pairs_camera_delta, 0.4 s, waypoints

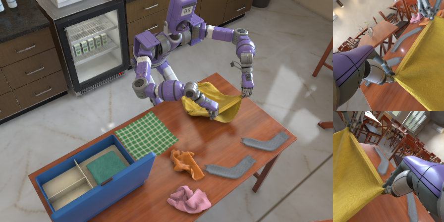R 260 22 1722, 14 68 72, 95 12 -30, 0, tips 12 43 124, 21 49 125, 1 50 126, -12 47 121. L 466 -94 1826, -1 78 63, -9 -63 77, 0, tips 15 -42 125, 23 -53 127, 5 -46 124, -12 -47 121. Base. Camera 1486, 3 -64 -77

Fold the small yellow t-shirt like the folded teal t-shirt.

R: position x=-22 y=-61 z=-26 rotation rx=-0.4 ry=+2.2 rz=-0.1 grip=+1 thumb thumb_x=+7 thumb_y=+32 thumb_z=-17 index index_x=-2 index_y=-20 index_z=-9 middle middle_x=+3 middle_y=-10 middle_z=-5 ring ring_x=+0 ring_y=+0 ring_z=+0 | L: position x=-23 y=-61 z=-25 rotation rx=-1.9 ry=+1.4 rz=+1.9 thumb thumb_x=+5 thumb_y=-35 thumb_z=-17 index index_x=-4 index_y=+23 index_z=-10 middle middle_x=+0 middle_y=+7 middle_z=-3 ring ring_x=+0 ring_y=+0 ring_z=+0
